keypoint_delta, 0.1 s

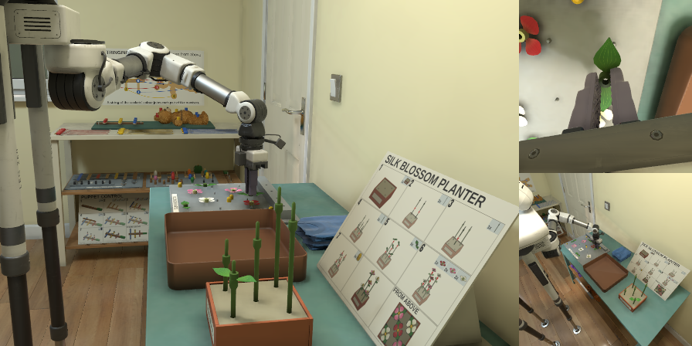R -15 379 1379, 0 100 1, 46 0 -89, 12. Base. Camera 466, 1 23 97, 100 -2 0

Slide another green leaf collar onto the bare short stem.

R499480457498500496497500507 B500500500
